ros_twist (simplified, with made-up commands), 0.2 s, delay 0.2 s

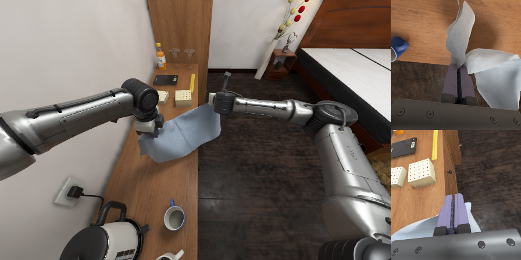R 632 -398 1079, 74 -44 -51, -52 -86 -2, 2. L 556 -45 1100, 4 5 -100, 83 -56 1, 3. Base. Head -30 52. Camera 225 -38 1492, 53 -31 -79, -50 -87 0

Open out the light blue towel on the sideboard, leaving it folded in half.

right_twist: {linear: {x: 0.268, y: -0.073, z: 0.030}, angular: {x: -0.27, y: -0.63, z: 0.46}}
right_gripper: {position: 0.000}
left_twist: {linear: {x: -0.078, y: 0.004, z: 0.012}, angular: {x: 0.12, y: -0.09, z: -0.31}}
left_gripper: {position: 0.000}
cmd_vel: {linear: {x: 0.000, y: 0.000}, angular: {z: 0.00}}
head: {pan: 0.00, tilt: 0.00}
